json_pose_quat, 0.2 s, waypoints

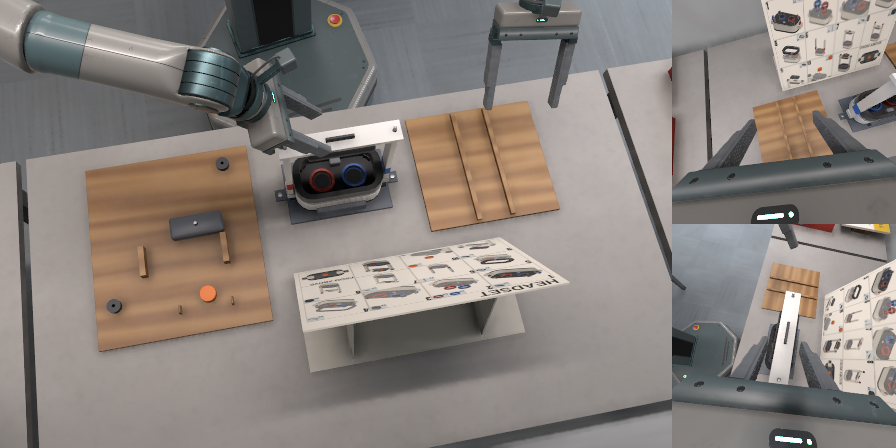R 619 -107 260, 7 55 -83, 99 -12 0, 59. L 666 257 222, 55 -18 -82, -30 -95 0, 105. Camera 1052 -258 1218, -27 12 -95, 35 94 2
{"right": {"position": [0.619, -0.107, 0.260], "rotation": [0.189, -0.718, -0.634, -0.217], "gripper": 0.059}, "left": {"position": [0.666, 0.257, 0.222], "rotation": [0.048, 0.942, -0.146, 0.298], "gripper": 0.105}}

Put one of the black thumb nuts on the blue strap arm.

{"right": {"position": [0.586, -0.169, 0.286], "rotation": [0.168, -0.664, -0.711, -0.159], "gripper": 0.056}}
